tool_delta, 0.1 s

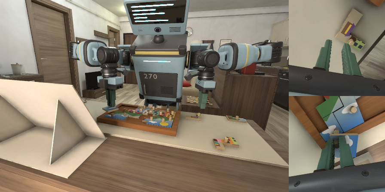R -146 199 592, 2 100 -1, 82 -2 -57, 11. L 272 206 612, 0 100 0, 4 0 100, 21. Base. Camera 296, 0 26 96, 100 -2 0

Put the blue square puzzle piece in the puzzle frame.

R519531503500499542489 L439504502500499496500 B500500500
